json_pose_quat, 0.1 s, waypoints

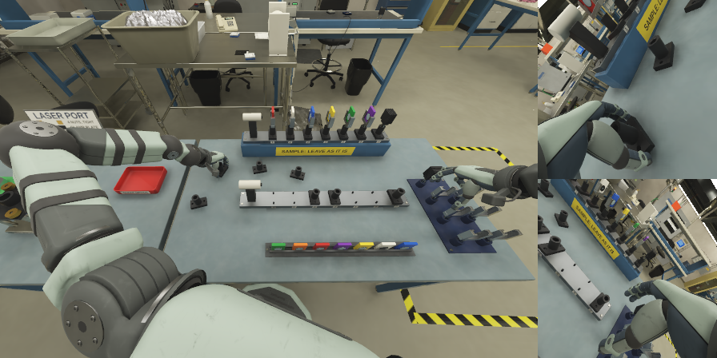R 523 -329 192, -1 0 -100, 93 36 -1, 73, tips 12 -3 104, 20 82 105, 5 82 105, -9 34 56. L 503 377 13, 0 0 -100, -100 6 0, 55, tips 13 -6 105, 20 -74 106, 5 -73 105, -9 -34 54. Base. Head 20 54. Camera 123 25 597, 56 20 -81, 34 -94 0
{"right": {"position": [0.523, -0.329, 0.192], "rotation": [0.003, -0.566, -0.824, 0.004], "gripper": 0.073, "thumb": [0.012, -0.003, 0.104], "index": [0.020, 0.082, 0.105], "middle": [0.005, 0.082, 0.105], "ring": [-0.009, 0.034, 0.056]}, "left": {"position": [0.503, 0.377, 0.013], "rotation": [0.001, -0.685, 0.729, -0.002], "gripper": 0.055, "thumb": [0.013, -0.006, 0.105], "index": [0.020, -0.074, 0.106], "middle": [0.005, -0.073, 0.105], "ring": [-0.009, -0.034, 0.054]}, "base": [0.000, 0.000, 0.000], "head": [0.349, 0.935]}

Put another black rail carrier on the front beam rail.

{"right": {"rotation": [0.006, -0.567, -0.824, 0.011], "gripper": 0.074, "thumb": [0.013, -0.003, 0.104], "middle": [0.005, 0.083, 0.105]}, "left": {"position": [0.505, 0.373, 0.032], "rotation": [0.003, -0.679, 0.734, -0.001], "gripper": 0.040, "thumb": [0.013, -0.015, 0.105], "index": [0.020, -0.069, 0.106], "middle": [0.005, -0.065, 0.104], "ring": [-0.009, -0.033, 0.052]}, "base": [0.001, 0.000, -0.001]}
